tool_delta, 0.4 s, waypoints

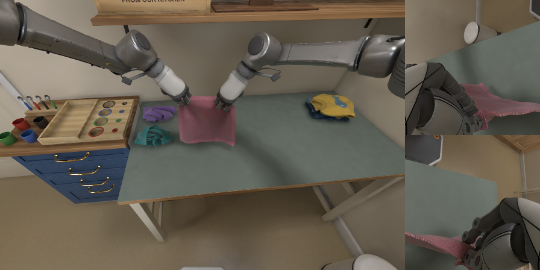R 93 399 546, -10 85 51, -67 32 -67, 0, tips 19 50 132, 31 62 136, 6 62 136, -12 55 131. L -88 382 546, 12 84 53, -80 -23 55, 0, tips 19 -50 131, 19 -65 136, 6 -60 135, -11 -56 132. Base. Head 0 46. Camera 1441, 0 72 69, 100 0 0

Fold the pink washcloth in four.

R521521509501500501500t503528483i490478489m500488494r500500500 L525484506500500500500t503473485i502525490m500511494r500500500 B501500500 E501498
